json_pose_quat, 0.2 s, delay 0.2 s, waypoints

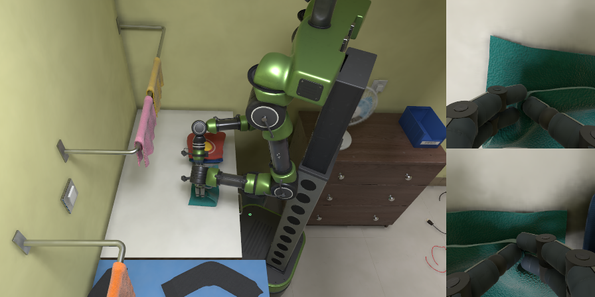R 401 99 837, 0 0 -100, 48 -88 0, 0, tips 0 -8 146, 12 5 147, -12 7 147. L 325 216 837, 0 0 -100, 48 -88 0, 0, tips 0 11 143, 12 -3 146, -12 -8 144. Base. Camera -116 949 2075, 28 -62 -73, -88 -46 5
{"right": {"position": [0.401, 0.099, 0.837], "rotation": [0.001, -0.969, -0.246, 0.002], "gripper": 0.000, "thumb": [0.000, -0.008, 0.146], "index": [0.012, 0.005, 0.147], "middle": [-0.012, 0.007, 0.147]}, "left": {"position": [0.325, 0.216, 0.837], "rotation": [0.002, -0.969, -0.249, 0.001], "gripper": 0.000, "thumb": [0.000, 0.011, 0.143], "index": [0.012, -0.003, 0.146], "middle": [-0.012, -0.008, 0.144]}, "base": [0.000, 0.000, 0.000]}

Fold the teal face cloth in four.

{"right": {"position": [0.416, 0.108, 0.819], "rotation": [0.000, -0.969, -0.247, 0.000], "thumb": [0.000, 0.020, 0.129], "index": [0.012, -0.016, 0.135], "middle": [-0.012, -0.016, 0.135]}, "left": {"position": [0.341, 0.225, 0.819], "rotation": [0.003, -0.969, -0.246, -0.002], "thumb": [0.000, -0.011, 0.132], "index": [0.012, 0.017, 0.135], "middle": [-0.012, 0.005, 0.137]}}
